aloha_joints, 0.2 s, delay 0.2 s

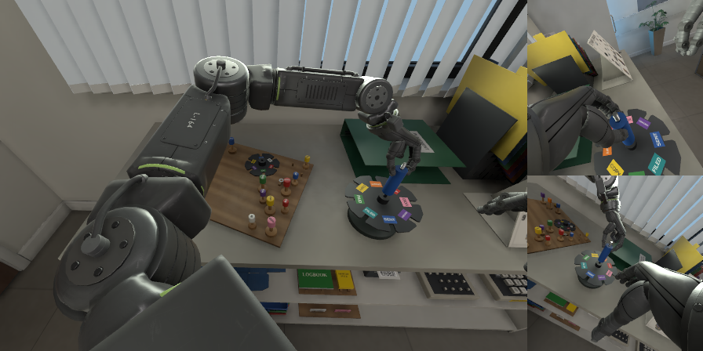R joints -51 144 55 105 120 -36 13, 508 -53 247, -13 12 -98, 71 70 0, 81, tips 13 -10 103, 18 89 104, 3 90 105, -11 90 102, -24 88 86. L joints 102 45 -105 85 116 -45 9, 597 135 196, -19 -32 -93, -87 49 1, 20, tips 13 -21 104, 20 -54 105, 5 -54 105, -8 -36 47, -18 -35 43. Torso joints 640. Base. Head 49 45. Camera 108 62 553, 46 54 -71, 76 -65 0
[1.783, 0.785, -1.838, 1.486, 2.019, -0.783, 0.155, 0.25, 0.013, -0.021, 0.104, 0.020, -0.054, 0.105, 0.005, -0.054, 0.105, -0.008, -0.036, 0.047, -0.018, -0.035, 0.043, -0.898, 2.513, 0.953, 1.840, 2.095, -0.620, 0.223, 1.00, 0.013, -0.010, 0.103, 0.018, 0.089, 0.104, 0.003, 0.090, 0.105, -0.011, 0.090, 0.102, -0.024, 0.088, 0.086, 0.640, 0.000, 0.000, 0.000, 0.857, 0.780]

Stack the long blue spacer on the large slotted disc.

[1.741, 0.788, -1.836, 1.492, 1.994, -0.751, 0.152, 0.07, 0.015, -0.037, 0.100, 0.019, -0.046, 0.103, 0.005, -0.047, 0.102, -0.008, -0.036, 0.047, -0.018, -0.035, 0.043, -0.899, 2.513, 0.951, 1.841, 2.093, -0.618, 0.224, 1.00, 0.013, -0.010, 0.103, 0.018, 0.089, 0.104, 0.003, 0.090, 0.105, -0.011, 0.090, 0.102, -0.024, 0.088, 0.086, 0.641, 0.000, 0.000, 0.000, 0.855, 0.780]
